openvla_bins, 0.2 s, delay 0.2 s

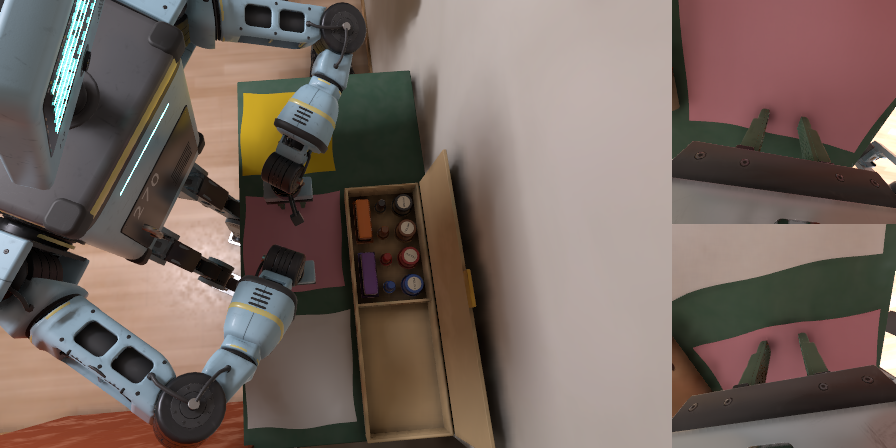R -103 139 1026, 0 27 96, -100 8 -2, 40. L -112 -52 1079, 0 27 96, -100 7 -2, 41. Base. Camera 1039, 0 -27 -96

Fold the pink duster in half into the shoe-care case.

128 129 128 128 128 126 70 128 128 128 128 127 128 72 128 128 128
